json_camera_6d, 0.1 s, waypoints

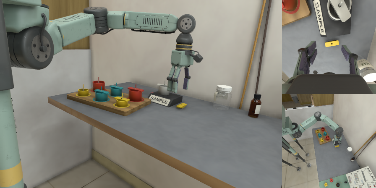R 159 -29 811, -6 96 27, 76 -13 64, 76. Base. Camera 273, 6 -96 -27
{"arm": {"position": [0.159, -0.029, 0.811], "rotation": [-0.652, -0.243, 0.718, 0.756, -0.132, 0.642], "gripper": 0.076}, "base": [0.000, 0.000, 0.000]}

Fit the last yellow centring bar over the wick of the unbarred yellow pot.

{"arm": {"position": [0.171, -0.008, 0.815], "rotation": [-0.755, -0.217, 0.618, 0.653, -0.173, 0.737], "gripper": 0.076}, "base": [0.000, -0.001, 0.000]}
